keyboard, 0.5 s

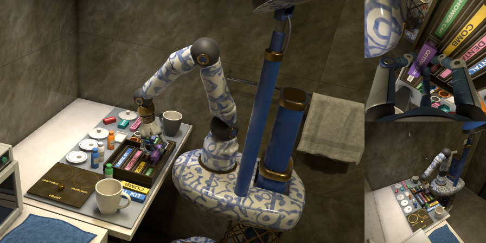R -14 893 1338, 24 97 1, -93 23 29, 27, tips 0 -27 146, 15 12 144, -15 12 144. Base. Camera 1798, 6 48 87, 99 -11 0

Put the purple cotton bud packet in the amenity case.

> a1 f16 s1 k1 l1 x15
